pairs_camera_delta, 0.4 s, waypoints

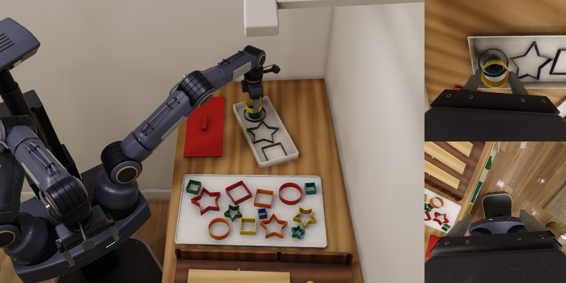R -297 266 1204, 7 67 74, -84 44 -31, 110. L 160 -147 1850, 7 67 74, 18 72 -67, 61. Base. Camera 1358, -8 -67 -74

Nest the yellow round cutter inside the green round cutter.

R: position x=+0 y=+0 z=+0 | L: position x=+5 y=-1 z=+10 rotation rx=+0.3 ry=+0.2 rz=-0.2 grip=-6 | base forward=+0 left=+0 turn_left=-0.1
